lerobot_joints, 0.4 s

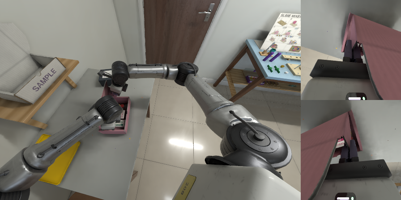R joints 69 42 -67 100 71 -80 23, 584 -183 147, 26 23 -94, 52 -85 -6, 2. L joints 86 7 -93 102 71 -101 141, 465 -37 150, 26 22 -94, 73 -68 4, 2. Torso joints 300. Base. Camera 205 -51 634, 34 -39 -85, -75 -66 0
{"right_j1.pos": 68.6, "right_j2.pos": 41.7, "right_j3.pos": -67.5, "right_j4.pos": 99.6, "right_j5.pos": 71.2, "right_j6.pos": -80.4, "right_j7.pos": 22.6, "right_grip.pos": 2, "left_j1.pos": 85.8, "left_j2.pos": 7.4, "left_j3.pos": -92.8, "left_j4.pos": 101.5, "left_j5.pos": 71.2, "left_j6.pos": -101.4, "left_j7.pos": 140.6, "left_grip.pos": 2, "t1.pos": 300.2, "forward.pos": 0.0, "left.pos": 0.0, "turn_left.pos": 0.0}

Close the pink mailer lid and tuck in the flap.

{"right_j1.pos": 59.7, "right_j2.pos": 49.3, "right_j3.pos": -64.6, "right_j4.pos": 107.1, "right_j5.pos": 65.2, "right_j6.pos": -62.9, "right_j7.pos": 19.8, "right_grip.pos": 0, "left_j1.pos": 91.2, "left_j2.pos": -0.6, "left_j3.pos": -105.5, "left_j4.pos": 101.8, "left_j5.pos": 67.7, "left_j6.pos": -102.7, "left_j7.pos": 149.5, "left_grip.pos": 0, "t1.pos": 297.7, "forward.pos": 0.2, "left.pos": 0.1, "turn_left.pos": 0.0}
